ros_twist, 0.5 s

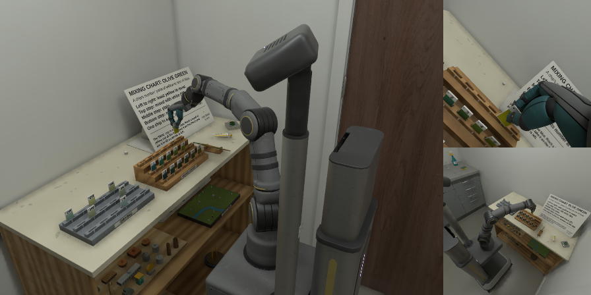R 533 -187 977, 11 0 -99, 99 0 11, 0, tips 13 35 104, 18 44 105, 4 43 106. Base. Camera -280 794 1535, 47 -75 -46, -86 -51 -3

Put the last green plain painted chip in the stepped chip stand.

twist: {linear: {x: 0.007, y: -0.103, z: -0.121}, angular: {x: 0.00, y: -0.02, z: -0.01}}
gripper: {position: 0.000}
thumb: {thumb_x: 0.000, thumb_y: 0.000, thumb_z: 0.000}
index: {index_x: 0.000, index_y: 0.000, index_z: 0.000}
middle: {middle_x: 0.000, middle_y: 0.000, middle_z: -0.002}
cmd_vel: {linear: {x: 0.000, y: 0.000}, angular: {z: 0.000}}
